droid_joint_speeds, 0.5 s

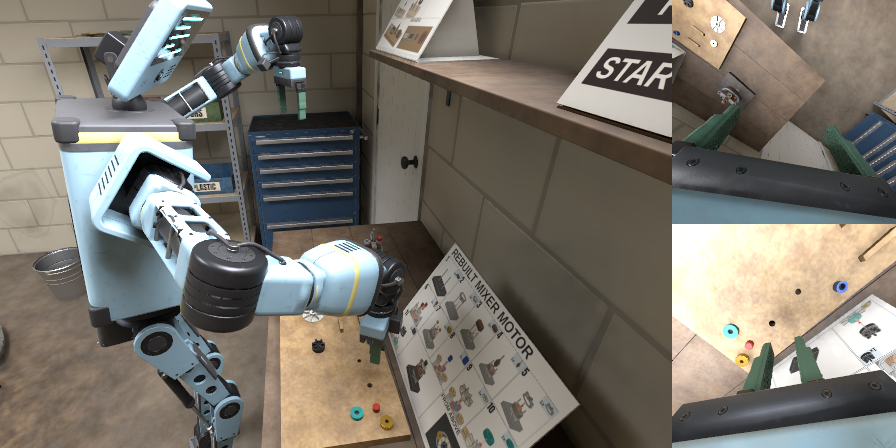R joints 58 92 -71 103 86 -68 66, 313 -558 928, 0 0 -100, 81 59 0, 28. L joints 121 7 -73 71 -74 115 -109, 431 11 1317, 0 0 -100, 0 100 0, 110. Torso joints 512. Base. Camera -54 -992 1547, 46 74 -48, 84 -54 -2

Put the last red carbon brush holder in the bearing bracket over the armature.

[-0.17, 0.12, -0.19, -0.21, 0.13, 0.38, -0.24, 0.74, 0.00, 0.00, 0.00, 0.00, 0.00, 0.00, 0.00, 0.00, 0.000, 0.000, 0.000, 0.000]
